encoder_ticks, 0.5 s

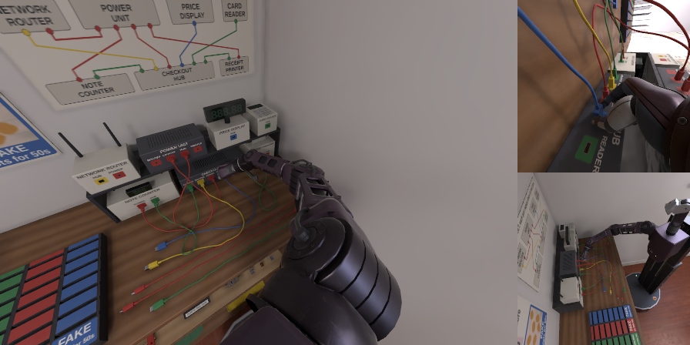R joints 35 55 -42 56 125 -38 -133, 578 -405 46, 69 -19 -70, 30 95 3, 8, tips 14 24 104, 13 53 106, 6 37 53, -8 36 47, -18 35 43. Torso joints 699. Base. Head -52 45. Camera 100 -67 623, 44 -56 -71, -79 -61 0
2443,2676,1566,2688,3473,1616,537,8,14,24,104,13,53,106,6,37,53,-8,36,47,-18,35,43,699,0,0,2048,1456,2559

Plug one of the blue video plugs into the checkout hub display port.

2420,2745,1527,2798,3499,1673,582,20,13,17,104,13,62,105,6,36,56,-8,34,52,-18,34,46,698,0,0,2048,1457,2559
